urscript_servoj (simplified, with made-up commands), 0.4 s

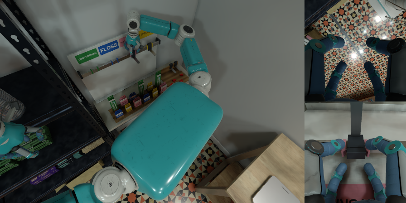R joints 80 61 -55 90 86 -99 11, 534 -301 358, 19 -2 -98, 83 54 15, 46, tips 0 -30 123, 29 0 123, 0 30 123, -29 0 123. L joints 109 95 -63 114 -51 115 -37, 294 359 516, 1 0 -100, 0 -100 0, 48, tips 0 31 123, 30 0 124, 0 -30 124, -30 0 124. Torso joints 576. Base. Camera -63 188 976, 33 -39 -86, -75 -67 1
right: servoj([1.4007, 1.0713, -0.9593, 1.5632, 1.5058, -1.7275, 0.1984])
right: rq_move(162)
right: set_thumb([0.000, -0.030, 0.123])
right: set_index([0.029, 0.000, 0.123])
right: set_middle([0.000, 0.030, 0.123])
right: set_ring([-0.029, 0.000, 0.123])
left: servoj([1.9041, 1.6560, -1.1027, 1.9843, -0.8903, 2.0090, -0.6404])
left: rq_move(158)
left: set_thumb([0.000, 0.031, 0.123])
left: set_index([0.030, 0.000, 0.124])
left: set_middle([0.000, -0.030, 0.124])
left: set_ring([-0.030, 0.000, 0.124])
set_torso([0.576])
set_base([0.000, 0.000, 0.0000])

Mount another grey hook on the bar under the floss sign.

right: servoj([1.3565, 1.2586, -0.9226, 1.8000, 1.5953, -1.7160, 0.2665])
right: rq_move(157)
right: set_thumb([0.000, -0.031, 0.123])
right: set_index([0.031, 0.000, 0.123])
right: set_middle([0.000, 0.031, 0.123])
right: set_ring([-0.030, 0.000, 0.123])
left: servoj([1.9031, 1.6567, -1.1028, 1.9886, -0.8901, 2.0062, -0.6383])
left: set_index([0.031, 0.000, 0.124])
left: set_middle([0.000, -0.031, 0.124])
left: set_ring([-0.031, 0.000, 0.124])
set_torso([0.577])
set_base([0.000, 0.000, -0.0005])
